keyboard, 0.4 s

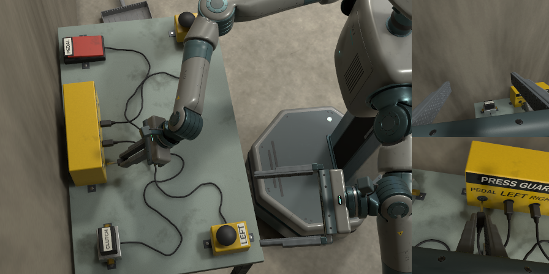R -131 1476 582, -64 76 -10, -15 0 99, 16. L 187 1073 325, -98 19 -4, -6 -8 100, 128. Base. Camera 1539, 6 91 41, 100 -7 0

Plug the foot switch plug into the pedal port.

R> a25 s4 x8
